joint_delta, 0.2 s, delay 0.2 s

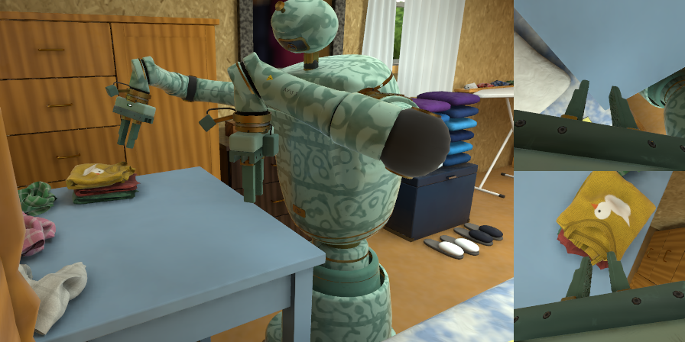R joints 109 64 -78 113 118 -109 48, 552 -313 960, 35 1 -94, 54 -82 19, 24. L joints 109 53 -74 126 149 -130 72, 425 212 951, 0 0 -100, -76 -65 0, 31. Torso joints 191. Base. Camera 754 806 1204, -47 -83 -30, -87 50 -1

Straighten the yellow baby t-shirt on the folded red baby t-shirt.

R492557498599442553666500 L500500500500500500501500
